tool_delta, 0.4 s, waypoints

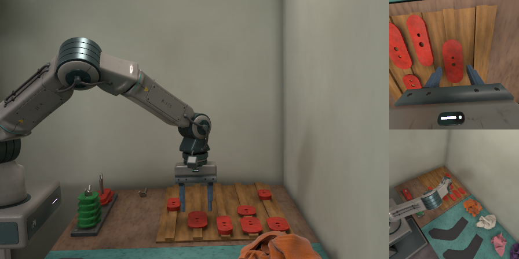R -8 426 1330, -1 100 1, -100 -1 0, 61. Base. Camera 478, -1 16 99, 100 3 0

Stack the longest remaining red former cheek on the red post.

R502498529500500500500 B500500500
